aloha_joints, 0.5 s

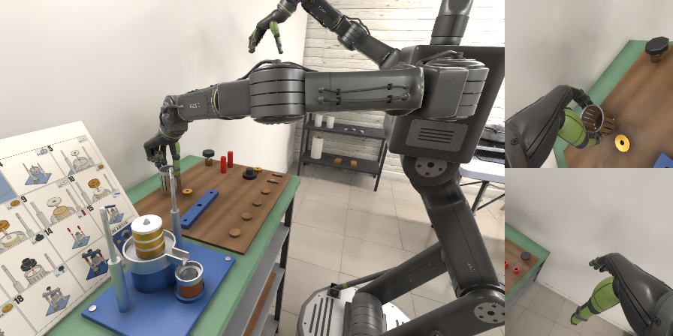R joints 118 43 -84 87 -96 89 -137, 548 -221 415, 0 0 -100, 100 0 0, 96, tips 15 -12 123, 21 106 124, 4 106 125, -13 107 122, -28 104 102. L joints 88 35 -105 60 92 -39 7, 675 235 83, 0 0 -100, -94 34 1, 52, tips 15 -10 124, 24 -78 125, 7 -77 125, -10 -40 60, -21 -39 55. Torso joints 455. Base. Camera 193 816 416, 32 -85 -41, -93 -37 4
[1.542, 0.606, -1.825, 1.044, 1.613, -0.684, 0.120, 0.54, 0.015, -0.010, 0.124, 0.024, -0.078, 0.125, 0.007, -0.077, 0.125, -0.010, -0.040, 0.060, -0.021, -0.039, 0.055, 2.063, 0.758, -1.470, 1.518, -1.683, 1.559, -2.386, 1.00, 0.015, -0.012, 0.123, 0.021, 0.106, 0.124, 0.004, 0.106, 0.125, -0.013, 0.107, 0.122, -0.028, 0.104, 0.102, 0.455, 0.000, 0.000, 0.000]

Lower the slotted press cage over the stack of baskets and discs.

[1.678, 0.808, -1.830, 1.155, 1.673, -0.792, 0.061, 0.38, 0.016, -0.032, 0.121, 0.023, -0.067, 0.124, 0.006, -0.066, 0.122, -0.011, -0.042, 0.057, -0.021, -0.041, 0.051, 2.068, 0.759, -1.477, 1.519, -1.679, 1.555, -2.385, 1.00, 0.015, -0.012, 0.123, 0.021, 0.106, 0.124, 0.004, 0.106, 0.125, -0.013, 0.107, 0.122, -0.028, 0.104, 0.102, 0.455, 0.000, 0.000, 0.000]
